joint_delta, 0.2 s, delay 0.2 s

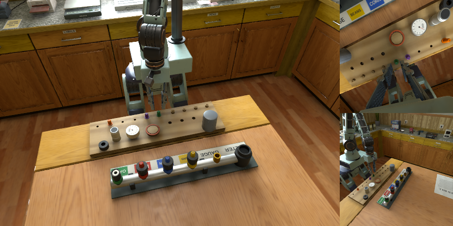R joints -59 12 -72 139 18 39 -17, 325 -45 85, 0 0 -100, -16 -99 0, 29. Torso joints 352. Base. Camera 976 -138 694, -69 15 -71, 23 97 -2

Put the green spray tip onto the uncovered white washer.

R534517532506529490469500 B500500500
